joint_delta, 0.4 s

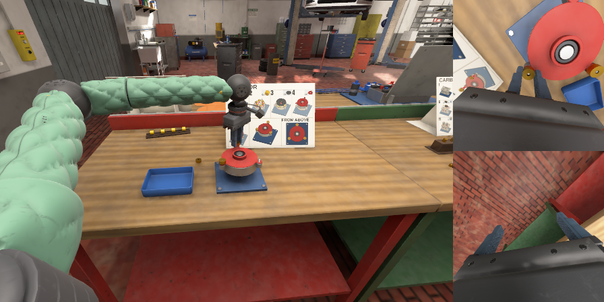R joints 114 78 -100 107 -81 102 -151, 660 -560 223, 0 0 -100, 0 100 0, 110. L joints 101 61 -99 107 -85 89 -53, 745 361 112, 0 0 -100, -99 16 0, 23. Torso joints 623. Head 31 32. Camera 138 45 504, 72 43 -54, 51 -86 0

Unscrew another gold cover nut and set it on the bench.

R500499500499500500500500 L509498488498504497999477 E500500
